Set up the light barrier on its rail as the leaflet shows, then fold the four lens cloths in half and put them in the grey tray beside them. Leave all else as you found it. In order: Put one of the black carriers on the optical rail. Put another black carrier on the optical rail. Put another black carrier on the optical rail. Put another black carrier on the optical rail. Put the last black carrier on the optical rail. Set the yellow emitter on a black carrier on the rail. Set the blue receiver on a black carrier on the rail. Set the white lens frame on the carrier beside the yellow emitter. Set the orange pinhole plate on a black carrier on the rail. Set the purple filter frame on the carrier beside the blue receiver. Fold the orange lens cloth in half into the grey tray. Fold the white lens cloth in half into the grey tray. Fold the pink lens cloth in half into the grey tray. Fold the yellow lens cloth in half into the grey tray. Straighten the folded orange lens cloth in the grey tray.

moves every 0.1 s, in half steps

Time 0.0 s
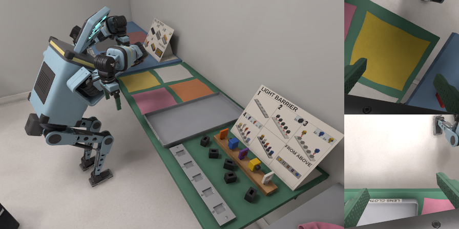C539 R424661469500600501435499576110e449622540 L412656611499600500436500576110e363634660

hold
hold
B500498500
B500496499
B500494499
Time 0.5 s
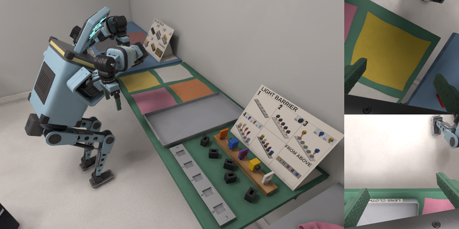C539 R424661468500600501436500576110e449622539 L413656610499600500436500577110e363634660

B500491498
B500489498
B500488498
B500486498
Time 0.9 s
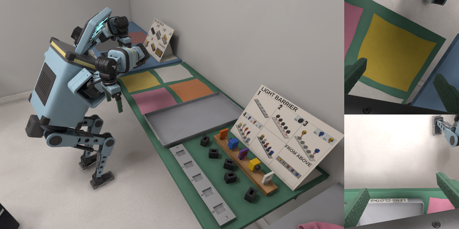C539 R427661464500600501436499577110e452622535 L416656606499600500436500577110e367634656

B500484497
B500482497
B500481496
B499479496
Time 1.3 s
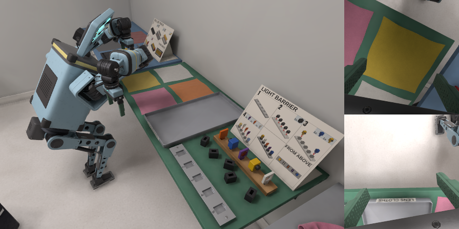C539 R431661457500600501437500578110e457622528 L422656599499600500437500578110e373634650

B499477496
B500475496
B500473495
B500472495
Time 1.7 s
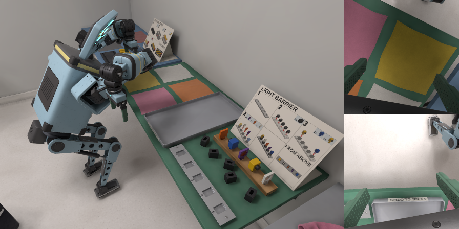C539 R437661446500600501438500578110e463622518 L430656589499600500438500579110e381634640

B500471495
B499469495
B499468494
B500467494
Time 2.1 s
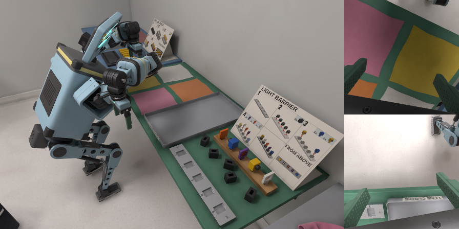C539 R444661434500600501439499579110e471622505 L439655576499600500439500580110e391634629

B500466494
B500465494
B499464493
B499463493
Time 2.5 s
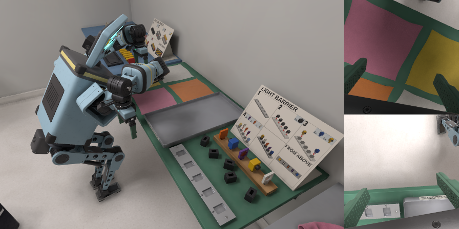C539 R451661419500600501441500581110e480622490 L449656562499600500441500581110e402634616

B499462493
B500461493
B500461493
B500460493
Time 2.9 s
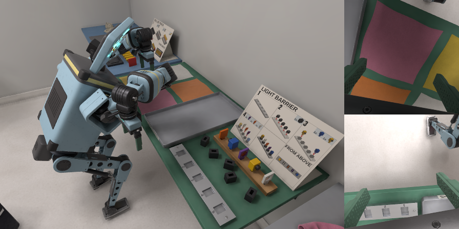C539 R459661403500600501443499582110e489622474 L460656546499600500443500582110e414634601

B499460493
B499460493
B499460493
B500460493
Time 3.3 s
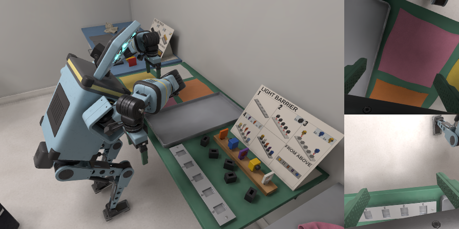C539 R467661386500600501444499583110e498622456 L471656529499600500445500583110e426634585

B500460493
B500459493
B499460493
B499461493
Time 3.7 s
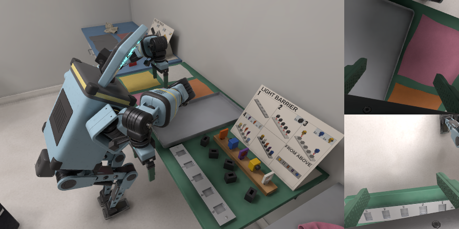C539 R475661369500600501446499584110e507622438 L482656512499600500446499584110e438634569

B499462493
B500462493
B500462493
B500463493
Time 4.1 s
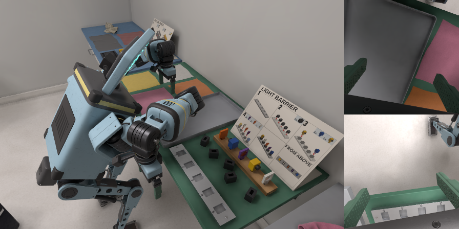C539 R481661353500600501448500585110e515622421 L491656495499600500448500586110e449634553

B499464494
B499465494
B499466494
B500467494
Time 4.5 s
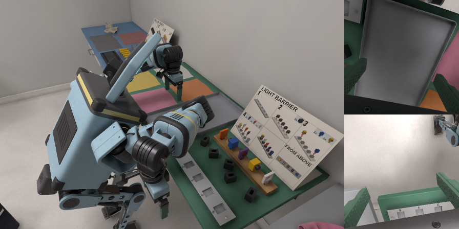C539 R487661338500600501450499586110e522622405 L500656480499600500450499586110e458634539

B500468494
B500470494
B500472495
B500473495
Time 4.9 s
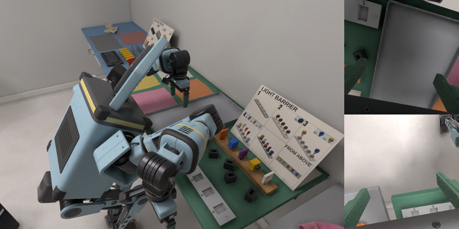C539 R492661325500600501451499587110e529622392 L507655467499600500451499587110e467634526

B499474496
B499475496
B500477496
B500479496
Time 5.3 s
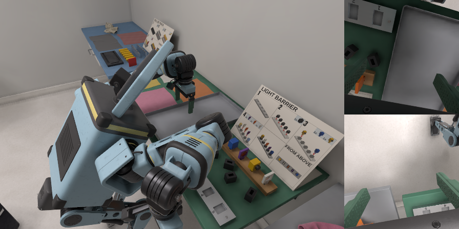C539 R495661315500600501452499588110e533622380 L512655456499600500452499588110e473634515

B500481496
B500482497
B500484497
B500487498
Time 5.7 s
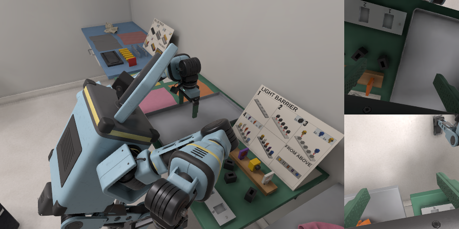C539 R498661307500600501453499588110e537622372 L516656449499600500453499588110e478634508

B500489498
B500490498
B500492498
B500494499
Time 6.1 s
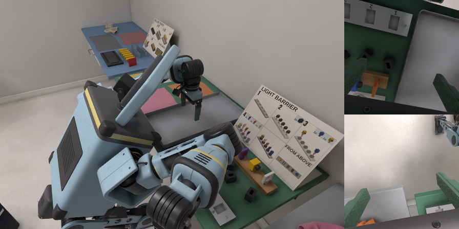C539 R499661303500600501454499589110e538622368 L518656445499600500454499589110e481634504

B500497500
hold
hold
R500498500 L500498500
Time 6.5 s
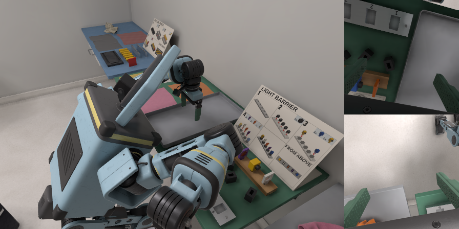C539 R499661303500600501454499589110e539622367 L518655445499600500454500589110e481634503

R500488498e506502489 L500486498e498486498
R498472498e509498482 L498470498e493468497
R498460500e507488483 L498456498e491456495
R500450500e504480485 L498448500e491452493
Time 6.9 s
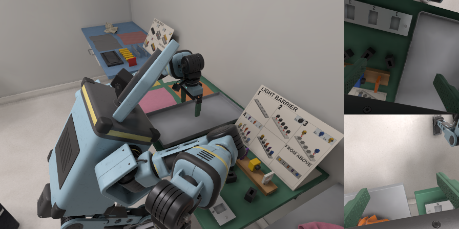C539 R499653303500600501454499589110e540621364 L518648444499600500454500589110e480628502

R502448500e500474488 L500448500e493452493
R500454500e500472490 L500454500e493456495
R500456500e499470492 L502456500e493456495
R500456502e499472492 L502456502e493456495
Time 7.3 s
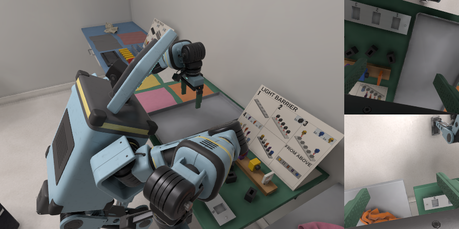C539 R499643303500600501454500589110e540615362 L518637444499600500454500589110e478618501

R500458502e501474492 L500460502e493458497
R502464502e501476492 L500466500e496462499
R502474500e503484493 L502476500e496470501
R502488500e503496493 L502490502
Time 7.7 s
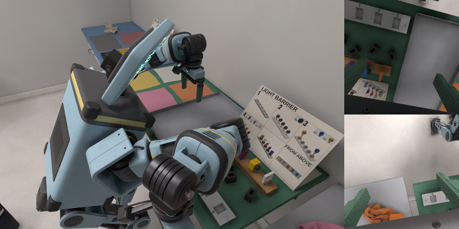C539 R499636303500600500454500589110e541610361 L518630444499600500454500589110e477609500

Re503506493
hold
R500498500
hold
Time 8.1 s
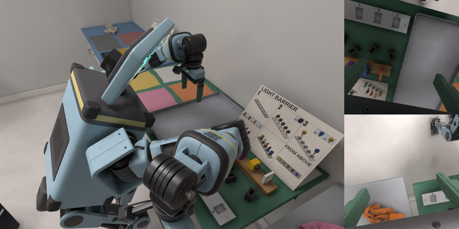C539 R499636303500600501454500589110e541611360 L518631445499600500454500589110e477609500

hold
L497500505
L490502512e491494518
L477504524e479488536
L467506533e469480547
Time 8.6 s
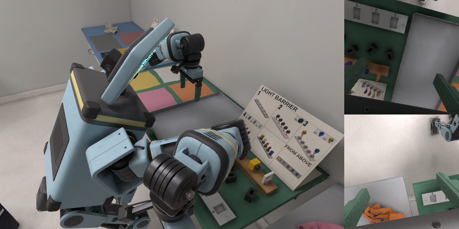C539 R500636303500600501454499589110e541611360 L516631447499600500454500589110e475608504

L456508545e456476559
L449510552e444472567
L446510557e437472566
L444510557e437482564
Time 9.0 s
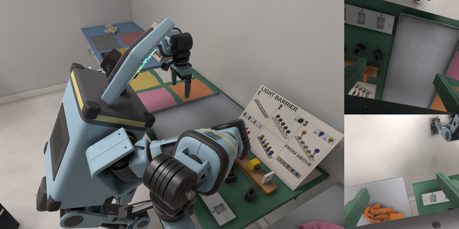C539 R499636303500600501454499589110e541611360 L506633458499600500454500589110e463602519

L444512555500502500500e445500561
L446512555e448512559
L446512557e448516555
L446510559
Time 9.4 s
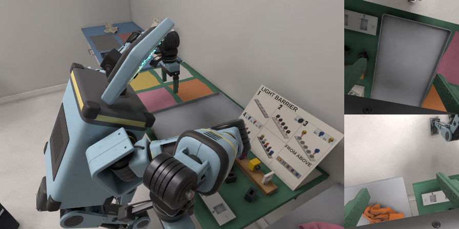C539 R499636303500600501454499589110e541611360 L494636471500600500454500589110e451604532

L446510557
L446512555
L446512557
L446512557e431520541
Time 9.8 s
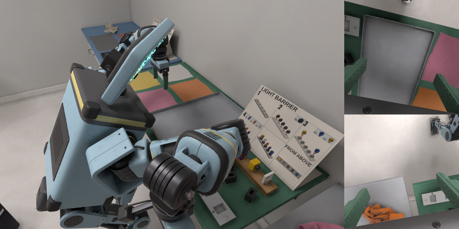C539 R499636303500600501454499589110e541611360 L482639484500600500455500589110e438609543

L446512557e425518538
L446510555500500500500
L453510550
L462508542
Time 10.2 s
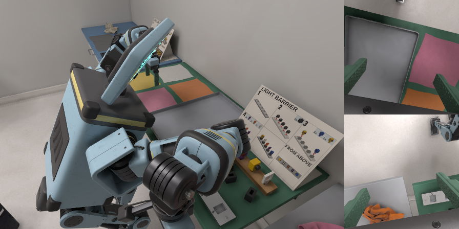C539 R499636303500600501454499589110e541611360 L470641496500600499455501589110e423614550

L474506528
L484504517
L491502507
L496500503
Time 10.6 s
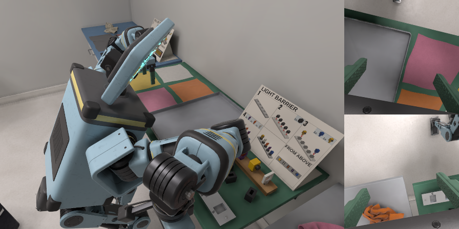C539 R499636303500600501454500589110e541611360 L466642500500600500455500589110e417617552

hold
hold
hold
R498500500500500502500
R492498503501502504500
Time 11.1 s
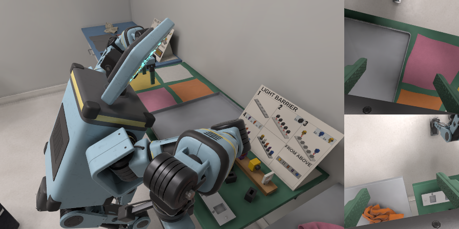C539 R499636303499600501454499589110e541611360 L466642500500600500454500589110e417617552

R487496506501504506500
R483494511501506508500
R480492513502508512500
R474490516500510516500
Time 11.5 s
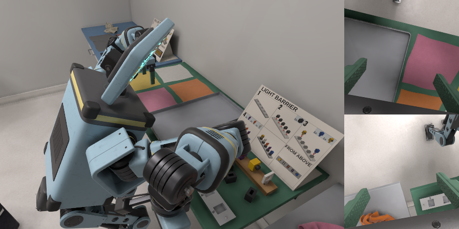C539 R495634306492600502459495591110e541612360 L466642500500600500454500589110e417617552

R471488521501512518500
R467484525503514520500e506516497
R464480530503516522500e507522493
R463478534504518524500e507524491
